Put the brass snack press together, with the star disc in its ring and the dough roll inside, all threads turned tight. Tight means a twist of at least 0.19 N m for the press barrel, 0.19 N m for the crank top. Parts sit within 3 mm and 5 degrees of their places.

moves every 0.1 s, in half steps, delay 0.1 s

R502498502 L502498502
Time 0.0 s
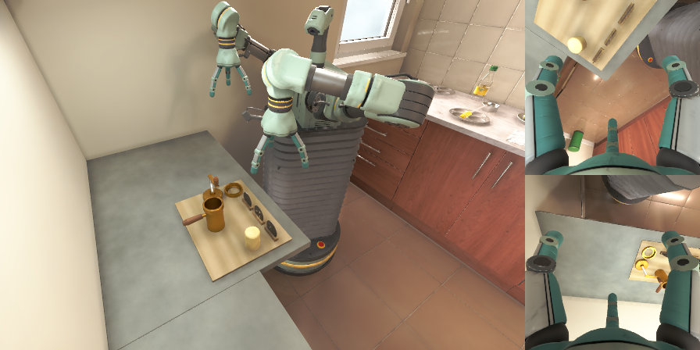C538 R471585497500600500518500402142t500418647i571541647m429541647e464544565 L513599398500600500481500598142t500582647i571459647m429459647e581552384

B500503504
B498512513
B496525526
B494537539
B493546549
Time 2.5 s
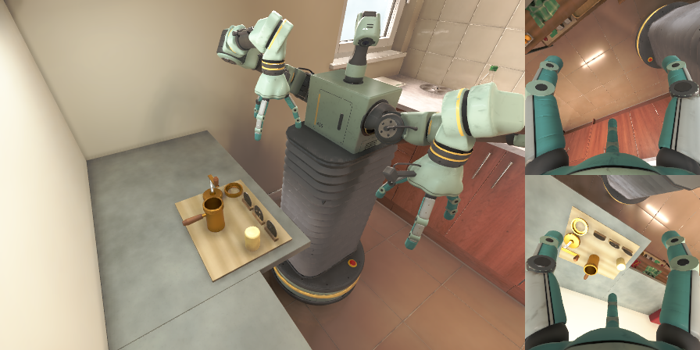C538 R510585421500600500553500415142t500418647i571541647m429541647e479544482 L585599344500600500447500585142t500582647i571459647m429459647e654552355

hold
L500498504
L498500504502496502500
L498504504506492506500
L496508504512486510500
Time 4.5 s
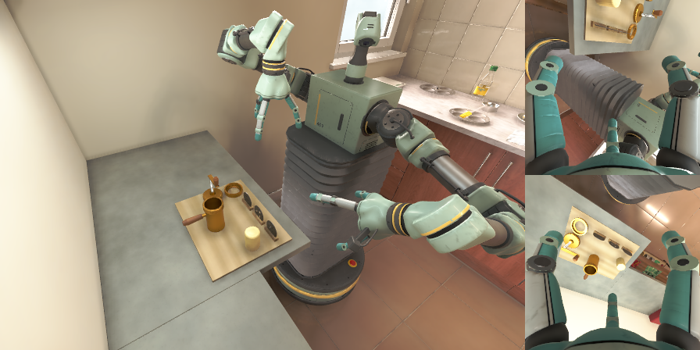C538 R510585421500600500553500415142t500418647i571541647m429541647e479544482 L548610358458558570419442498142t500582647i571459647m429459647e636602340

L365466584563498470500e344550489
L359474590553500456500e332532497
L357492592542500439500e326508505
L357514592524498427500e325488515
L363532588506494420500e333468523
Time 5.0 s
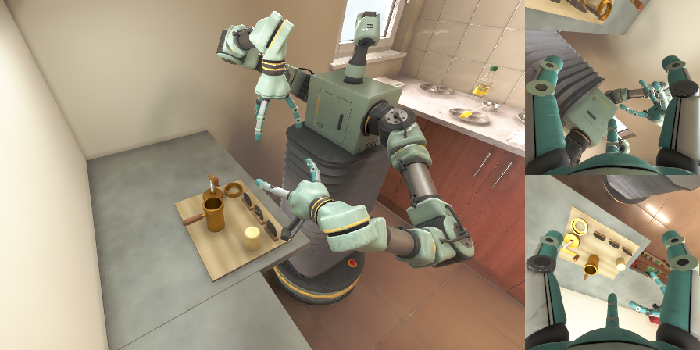C538 R510585421500600500553500415142t500418647i571541647m429541647e479544482 L514606378472536589404481478142t500582647i571459647m429459647e595611338

L373540586491490418500e341450531
L385542583478484419500e351434537
L398538579468480423500e358428548
L408534571460476429500e372416554
L418530560452472434500e380410562
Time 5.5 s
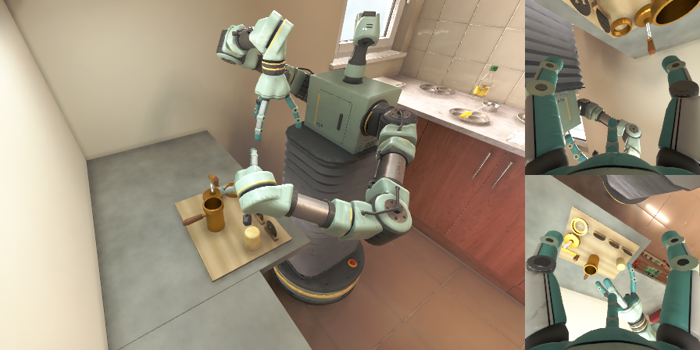C538 R510584421500600500553500415142t500418647i571541647m429541647e479543482 L492615393490556582410530469142t500582647i571459647m429459647e569601344

L427524546448466442500e394408569
L435516532444462450500e408408571
L441508518443460458500e418408576
L448500506443458466500e432410576
L454490497445458474500
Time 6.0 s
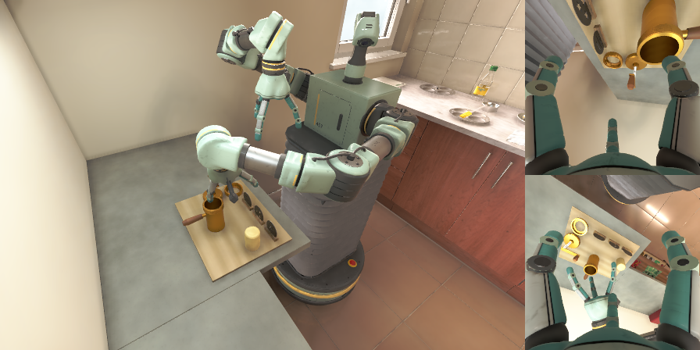C538 R510585421500600500553500415142t500418647i571541647m429541647e479544482 L477621400502585553438543434142t500582647i571459647m429459647e547582358

L458482489447458482500
L464478485450460488500e458434569
L469472483454464493500
L475470481460468497500
L481468483464472499500
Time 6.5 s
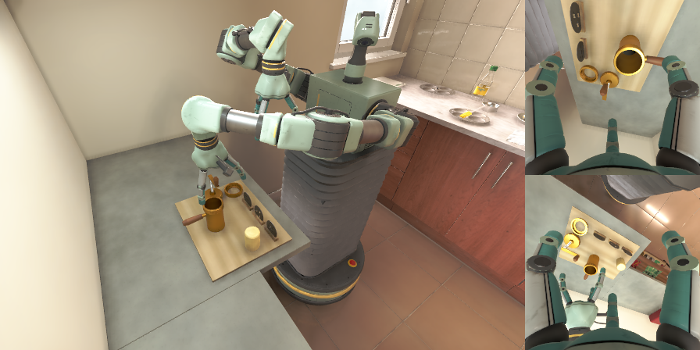C538 R510585421500600500553500415142t500418647i571541647m429541647e479543482 L467617396502599516469516406142t500582647i571459647m429459647e536563375

L484472486472476501500
L488476490478482501500
L494482492486488502500
L498488496492494502500
hold
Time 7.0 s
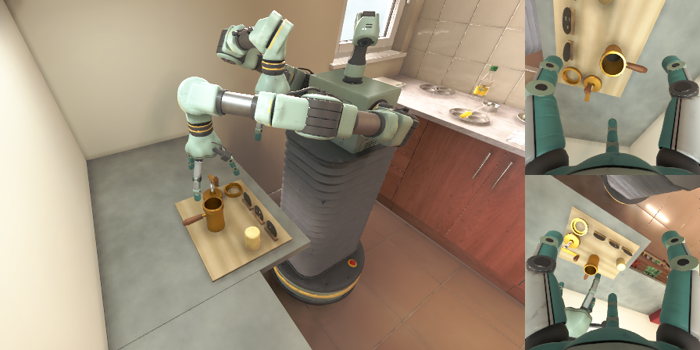C538 R510585421500600500553500415142t500418647i571541647m429541647e479543482 L464612393500600501481501402142t500582647i571459647m429459647e534558381

hold
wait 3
L506498502
R502498502 L506496504
hold
hold
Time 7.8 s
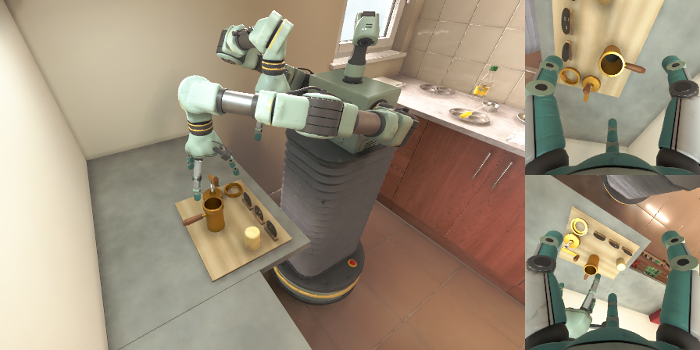C538 R510585421500600500553500415142t500418647i571541647m429541647e479543482 L464612393500600500481500402142t500582647i571459647m429459647e534558380

L504498502
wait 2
R494508506500484500500t500507500i494496500m506496500 L504512500t500492500i493504500m507504500e494506504
R484518510500466500500t500512500i490494500m510494500 L504530502t500488500i489506500m511506500
R465538517500438500500t500511500i490495500m510495500 L504558502t500489500i490506500m510506500
R453550523500414500500t500509499i491495499m509495499 L502576502t500492500i491505500m509505500
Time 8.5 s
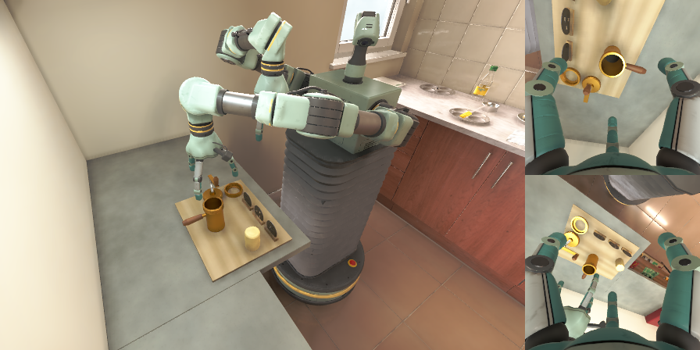C538 R508586422500600500559500419133t500425647i565537647m435537647e478544483 L465614393500600500481500402132t500574647i564463647m436463647e534558380

R441564526500394500500t500506500i497498500m503498500 L502580502t500494500i490506500m510506500
R437570528500384500500t500505500i497498500m503498500 L502572502t500495500i490506500m510506500
R435572530498380500500t500498501i494497501m506497501 L502554502t500494500i492505500m508505500
R437572532498378500500t500510502i477487500m523487500 L504536502t500493500i496502500m504502500
R437570532498378500500t500502500i499500500m501500500 L504518500t500492500i498501500m502501500
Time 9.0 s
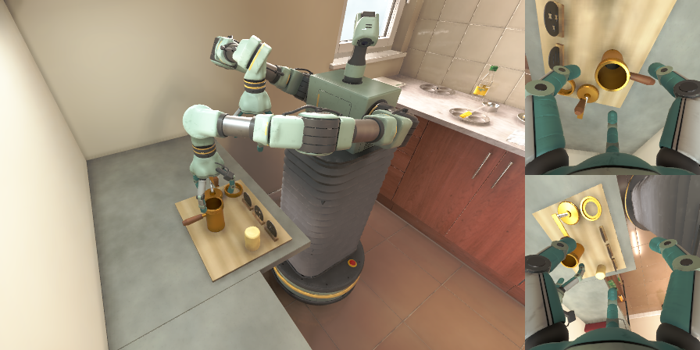C538 R496600427500600500598500481113t500435647i555532647m445532647e471551492 L465630393500600500481500402102t500563647i550471647m450471647e534567376

R437570530500380502500t500514499i487492499m513492499 L504506500t500499500i494504500m506504500
R443564526500392502500t500497499i510506499m490506499 Lt500488500i478513497m522513497
R451556523500406502500t500495499 Lt500499500i499501500m501501500
R463540517500428500500 Lt500500499i507496500m493496500
R476526511500450500500
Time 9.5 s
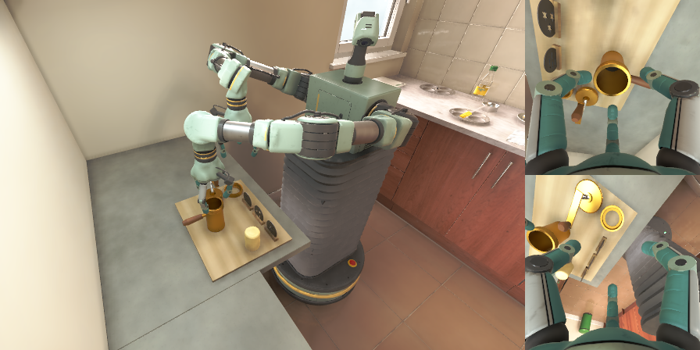C538 R483614433500600500579500561102t500440647i550529647m450529647e466558501 L465633393500600500481500402073t500552647i536479646m464480646e534569376

R488512506500472500500
hold
Ri501500500m499500500
hold
hold
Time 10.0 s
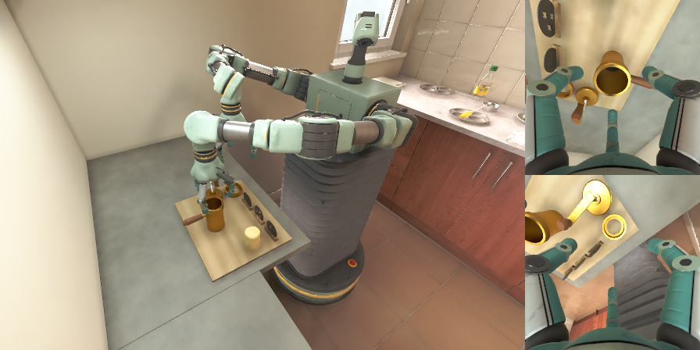C538 R479618434500600500563500577110t500437647i554531647m446531647e465559503 L465633393500600500481500402093t500555646i547473647m453473647e534569376

hold
hold
R504496502
R506496502
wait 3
L502518500t500495500i496502500m504502500
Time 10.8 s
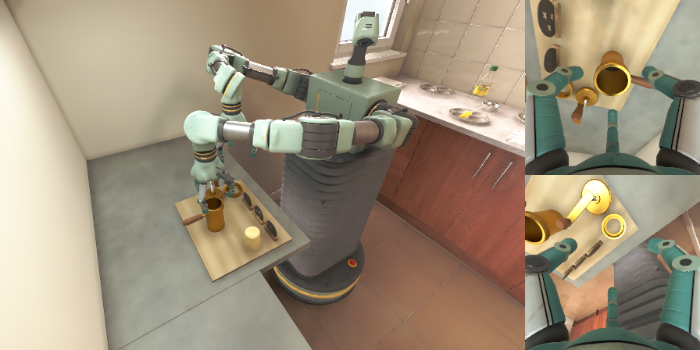C538 R479618435500600500563500577110t500437647i555531647m446531647e465559503 L465633393500600500481500402093t500555646i547473647m453473647e534569376

L502538498t500494500
L502550498i496502500m504502500
L502544498t500496500i495503500m505503500
L502528500t500485499i481511497m519511497
L504512502t500495500i493504499m507504499
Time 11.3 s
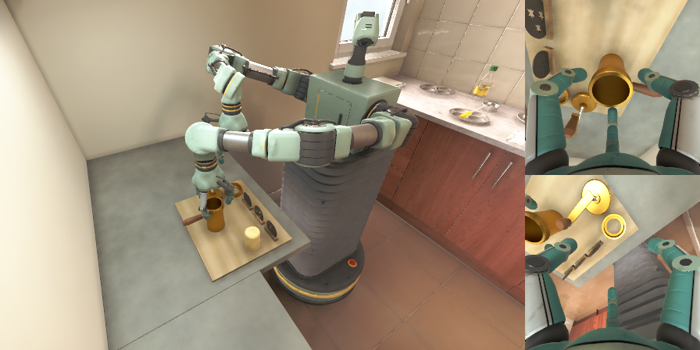C538 R479618434500600500563500577110t500437647i555531647m446531647e465559503 L464641392500600500481500402072t500545646i538478646m462478646e533574375

Lt500503500i504498500m496498500
Lt500508501i509494501m491494501
hold
Lt500501500i502498500m498498500
hold
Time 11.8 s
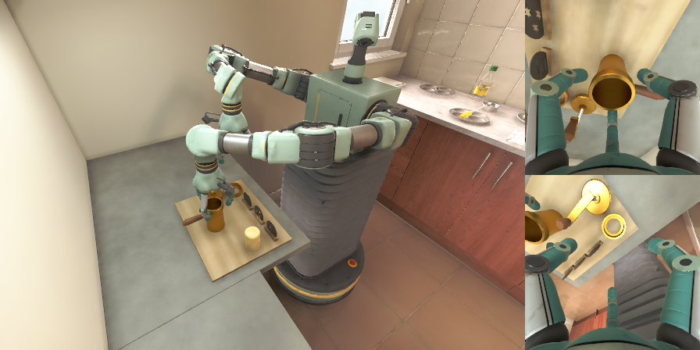C538 R479618435500600500563500577110t500437647i555531647m446531647e465559503 L464642392500600500481500402080t500548647i542475646m458475646e533574375

hold
L502496498
hold
hold
L504498502
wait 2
Rt500509500i493496500m507496500 L504498500t500492500i493505500m507505500
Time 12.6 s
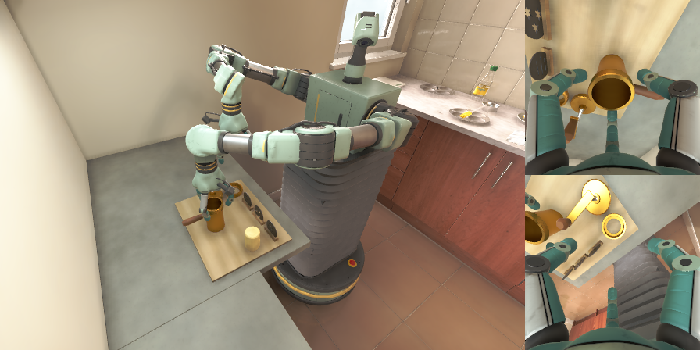C538 R479618435500600500563500577110t500437647i555531647m446531647e465559503 L464641392500600500481500402080t500548646i542475646m458476646e533574375

Rt500513500i490494500m510494500 L504500500t500488500i490506500m510506500
Ri490494500m510494500 Lt500488500i490506500m510506500
Rt500506500i490494500m510494500 Lt500496499i495503499m505503499
Rt500503500i490494500m510494500 L502498500t500486496i481511494m519511494
R504498498500496500500t500503500i490494500m510494500 L502494500t500473489i466520483m534520483
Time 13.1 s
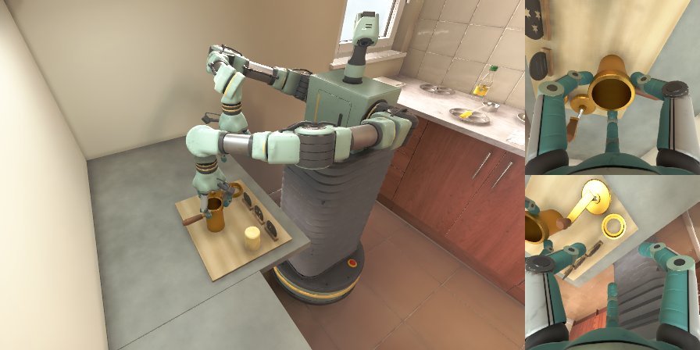C538 R479618435500600500563500577079t500450647i540523647m460523647e465559503 L464642392500600500481500402060t500537646i534481646m467481646e533574375

R508502492500482500500t500507500i489494500m511494500 L504478496500498500500t500466484i458524475m542524475
R513506482500460500500t500512500i489494500m511494500 L510460488500494500500i459523476
R521514471500428500500t500512500i489494500m511494500 L529448455500478500500
R529520457498400500500t500512500i489494500m511494500 L549450419500462500500t500468486
R536526449498380500500t500512500i495497500m505497500 L566466386500448500500
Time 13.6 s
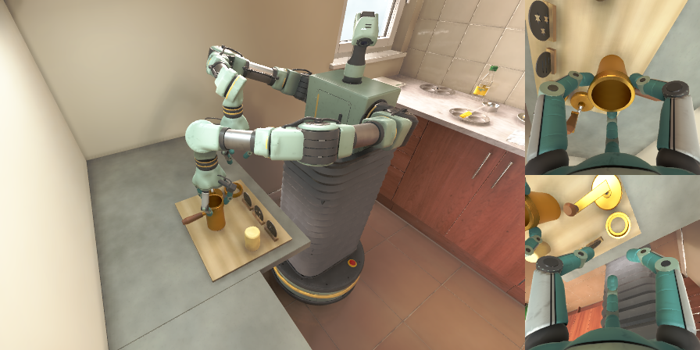C538 R482620430500600500532500595045t500465647i524514647m476514647e466559498 L468635386500600500492500400058t500536645i532481646m468480646e537570371

R538528443498370500500t500512500i495497500m505497500 L574482372500442500500
R538530443500366500500t500504499i493496498m507496498 L578494366500438500500
R538528443498364500500t500513494i479488490m521488490 L578498366500438500500
R538528445498364500500t500504499i495497498m505497498 L578498366500438500500
R538528447498364500500t500512496i488493494m512493494 L576498368498438500500
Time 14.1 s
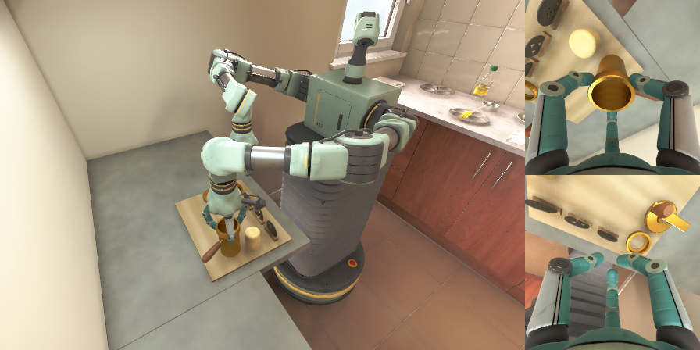C538 R490627418500600500438500579010t500481643i509505642m491505642e470560485 L484634357500600501536501407058t500536645i532481646m468480646e555569354

R536528447498364500500t500497503i510506505m490506505 L576496368498438500500
R536530447498364500500 L576498368498438500500
R536532447498364500500 L576498368500438500500
R536536447498368500500 L574498370500438500500
R531546455498382500500 L570498382500444500500m540525475
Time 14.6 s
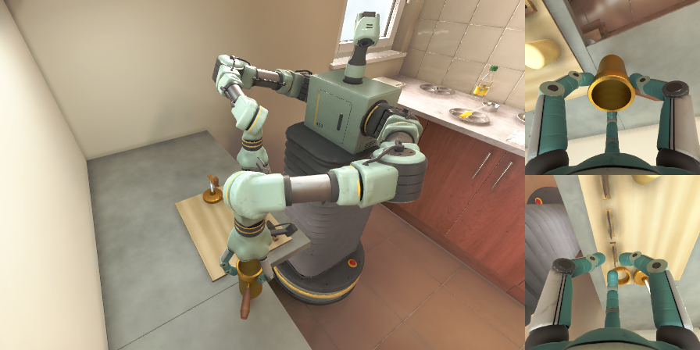C538 R497634405500600500400500490026t500479646i518510647m482510647e476562471 L500634328500600501574501433058t500536645i532481646m468480646e569571345

R525554463498402500500 L561496398498452500500
R517552479498438500500 L546496423498464498500
R508544492500468500500m499500500 L532496449498474498500
R502524502 L517496475
L508496492498494500500
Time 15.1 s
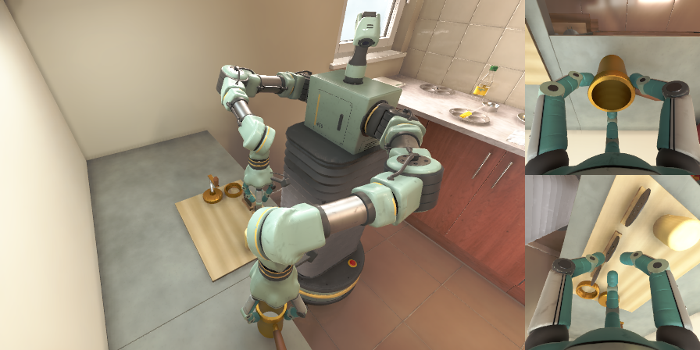C538 R501644400500600501415500447027t500478646i518511647m481511647e478567465 L509635312500600501589500455058t500536645i532481646m467481646e573573343

L504494500
R502498502
R502498502
hold
hold
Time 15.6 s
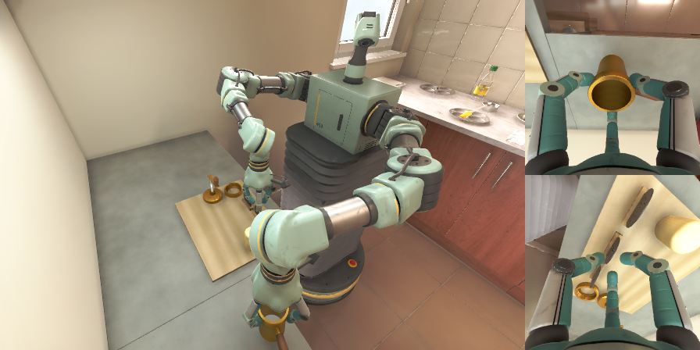C538 R501645400500600501415500447027t500478646i518511647m481511647e478568465 L509635311500600500590500456058t500536645i532481646m467481646e573573343

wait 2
R500496506 L502494506
L500494508
hold
R500498504
hold
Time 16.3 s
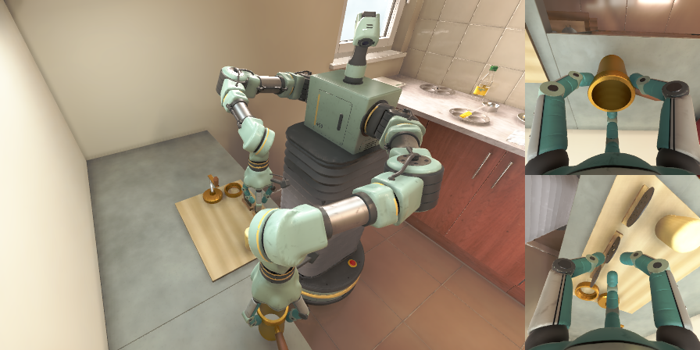C538 R501645400500600501415500447027t500478646i518511647m481511647e478568465 L509634311500600500590500456058t500536645i532481646m467481646e573573343

hold
R500512502t500505500i496497500m505498500
R500526502
R502534502t500505500i495497500m505497500
R502530502t500505500i495497500m505497500
R502518502t500505500i495498500m505497500
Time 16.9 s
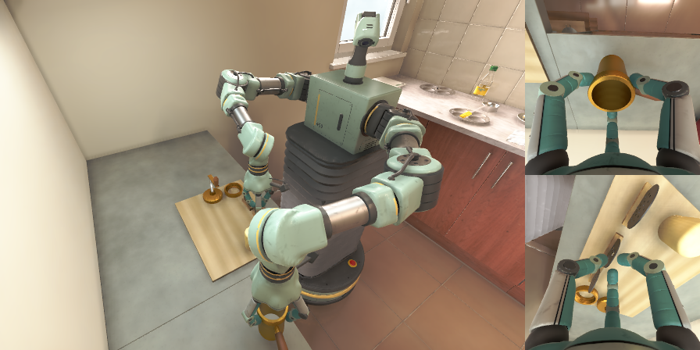C538 R500650400500600501415501447017t500484646i514508647m486508647e478571465 L509634311500600500590500456058t500536645i532481646m467481646e573573343

Rt500505500i495497500m505497500
Rt500505500i495497500m505497500
Rt500505500i495497500m505497500
Rt500500499i495497499m505497499
Rt500503498i496497497m504497497
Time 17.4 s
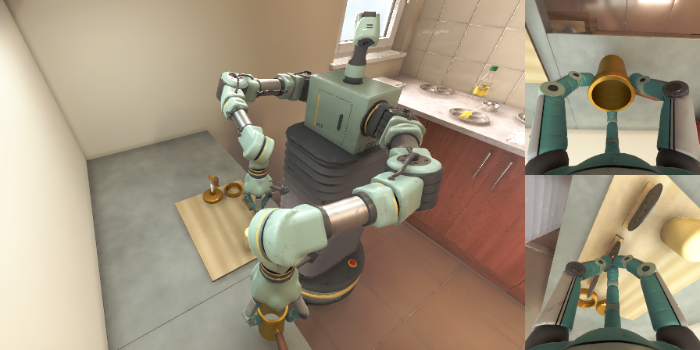C538 R500651400500600501415500447003t500490647i508505648m492505648e478572464 L509634311500600500590500456058t500536645i532481646m467481646e573573343

Rt500508495i491494493m509494493
R502494504t500513493i485491489m515491489
R502474504t500513493i484491489m515491489
R500448506498504500500
R489418522490524498500i485491490
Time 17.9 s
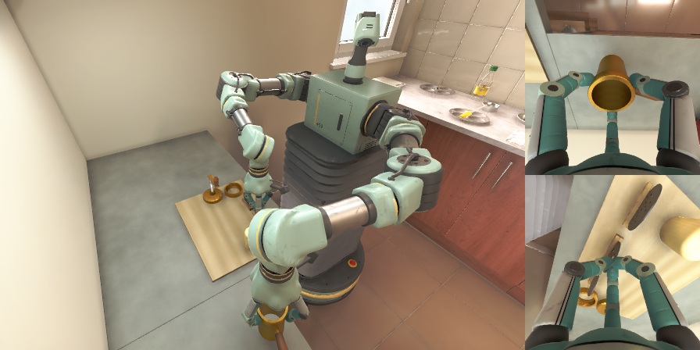C538 R500648400500600500415500447000t500491646i506504646m494504645e478570465 L509634311500600500590500456058t500536645i532481646m467481646e573573343

R477402541480548493500e457464581
R462418565470576487500e432490624
R453448581465594479500
R449478588463606469500
R449492588461608461500 L502496504
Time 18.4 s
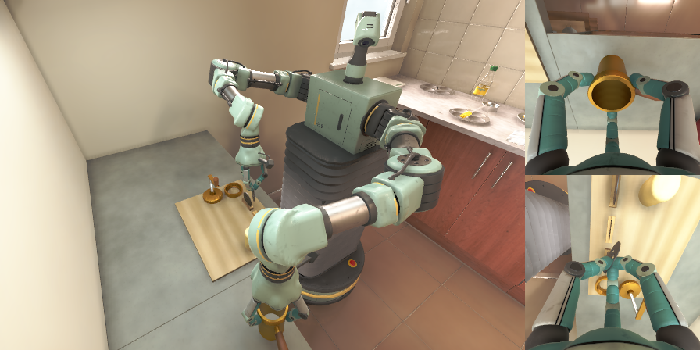C538 R494634410504598481401503490000t500491646i506504646m494504645e468567483 L509634311500600500590500456058t500536645i532481646m467481646e573573343

R449498588463608455500
R449500588466604449500
R449500588468600441500
R449506588468596435500
R449526586470592429500
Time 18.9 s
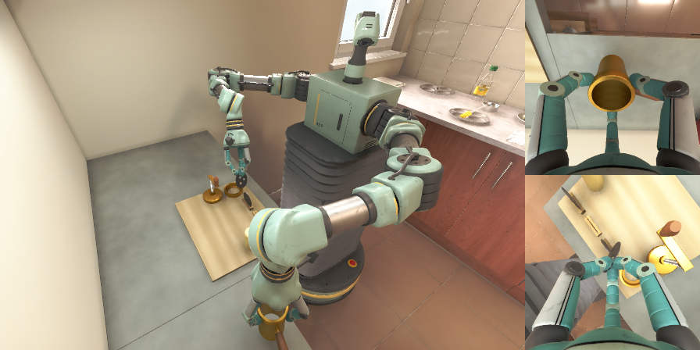C538 R483634428512586450429542556000t500491646i506504646m494504645e459584522 L509634311500600500590500456058t500536645i532481646m467481646e573573343

R451550583472582429500
R464570563480560443500
R479576539487536466500
R494566516494516484500
R500546504
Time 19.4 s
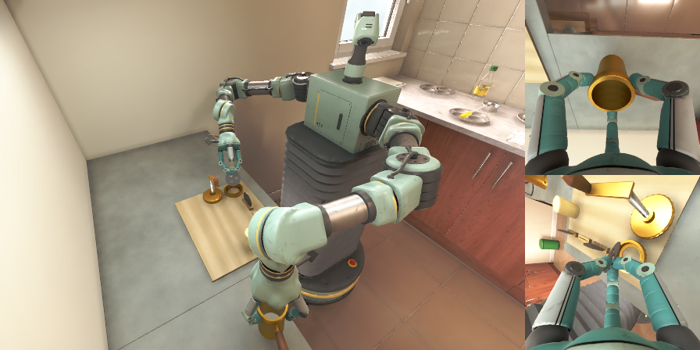C538 R475647441515570430485572568000t500491646i506504646m494504645e467605553 L509634312500600500590500456058t500536645i532481646m467481646e573573343

R502524500
hold
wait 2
Lt500469487i460524476m540526475
hold
hold
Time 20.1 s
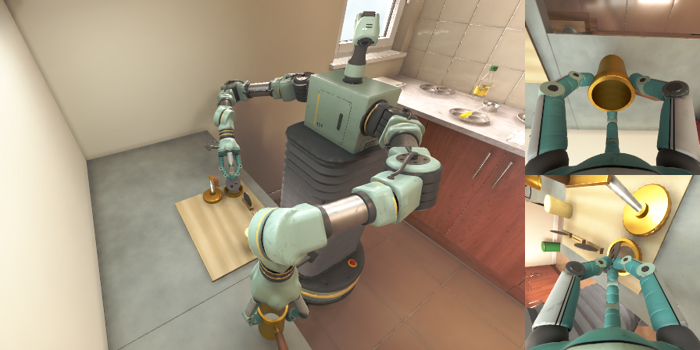C538 R475650441515569430486572568000t500491646i506504646m494504645e468607553 L509634311500600500590500456058t500536645i532481646m467481646e573573343

hold
hold
R502498500
hold
hold
R502498500
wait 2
R504506502
R504516502
R504522500
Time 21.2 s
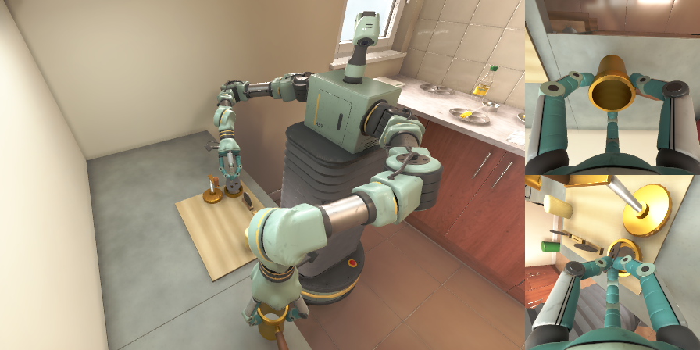C538 R475651441515570430486572568000t500491646i506504646m494504645e468607553 L509634311500600500590500456058t500536645i532481646m467481646e573573343

R502520500
R502514498
R502508498
R504504498
R504502500
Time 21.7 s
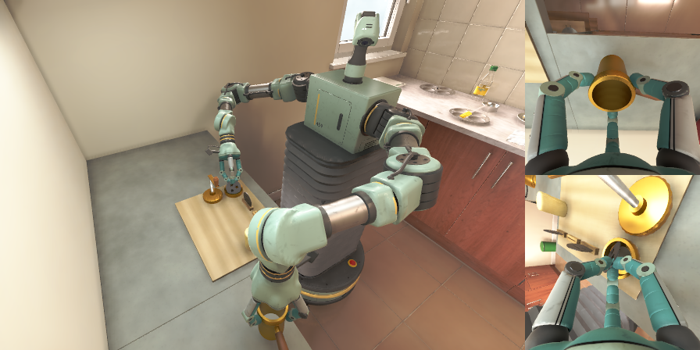C538 R475655440515570430486572568000t500491646i506504646m494504645e468609552 L509634311500600500590500456058t500536645i532481646m467481646e573573343

hold
R502498500
hold
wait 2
Rt500506497i492495495m508495495 Li461525476m541525474
R502498502t500501500i499500500m501500500
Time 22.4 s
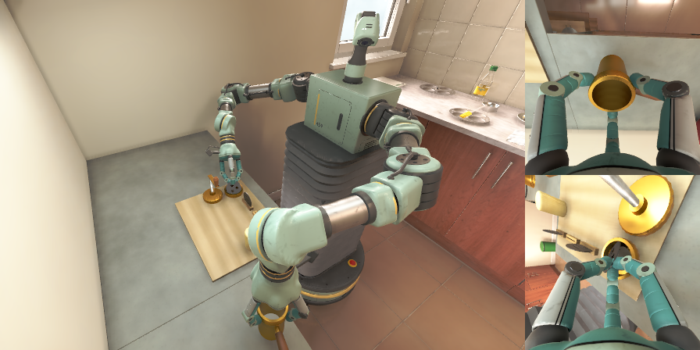C538 R475656440515570430486572568000t500491646i506504646m494504645e468610552 L509634311500600500590500456058t500536645i532481646m467481646e573573343

Rt500499500i501501500m499501500
Rt500497500i502501500m498501500
Rt500496499i503501499m497501499
Rt500492500i508504500m492504500
Rt500484500i515508500m485508500
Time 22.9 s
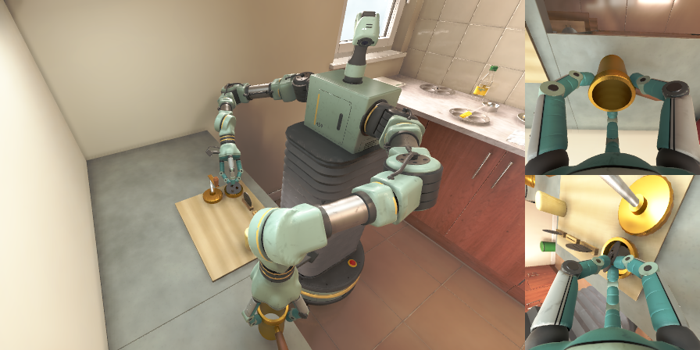C538 R475656440515570430486572568007t500487646i509506646m491506646e468610552 L509634311500600500590500456058t500536645i532482646m467481646e573573343

Rt500478501i521512501m479511501
Rt500481501i519511501m481511501
Rt500489500
Ri508504500m493504500
Ri506504500m495503500
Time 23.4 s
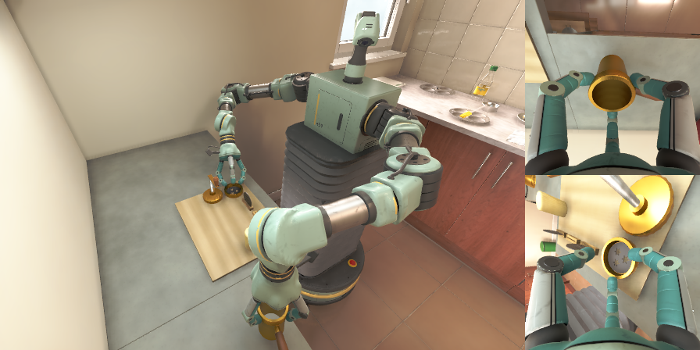C538 R475655440515569430486572568056t500462647i531517646m469517646e468609552 L509634311500600500590500456058t500536645i532482646m467481646e573573343

Rm495503500
Ri504504500
R502488502m500501500
R502468502m501500500
R502432498i502504501
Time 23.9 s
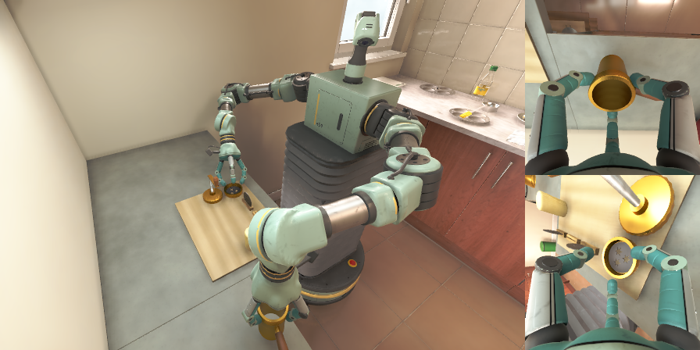C538 R475654440515570430486572568064t500461646i535521646m465520646e468609552 L509634311500600500590500456058t500536645i532482646m467481646e573573343

R504394492502500500500i499500500e483448481
R511372468510500502500i498498500e468428445
R524374435522498505500i498498500e453410393
R535400399534498507500e451408328
R542436369544500509500e463404285 Le490498504
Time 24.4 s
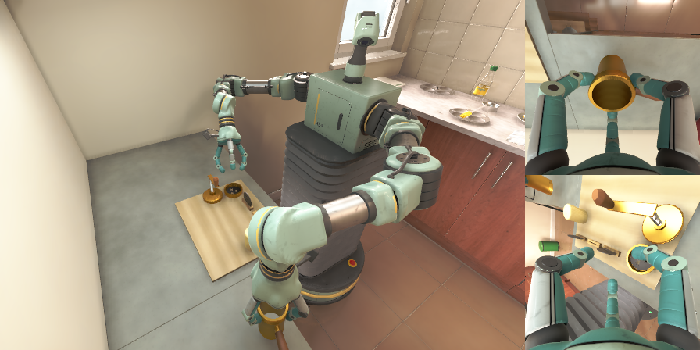C538 R477633433514575435485566573063t500461646i534520646m466520646e463598545 L509634312500600500590500456058t500536645i532482646m468481646e573573343

R547464353548500511500
R551486347550500512500
R551490349550500512500
R550494355548500511500
R548498367544500511500
